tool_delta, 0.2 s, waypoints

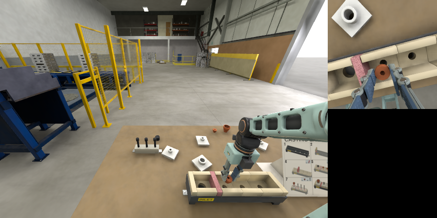R 303 512 306, -2 100 0, 100 2 0, 33. Base. Camera 652, 0 46 89, 100 0 0

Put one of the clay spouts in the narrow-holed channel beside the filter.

R500503528499500500489 B500500500
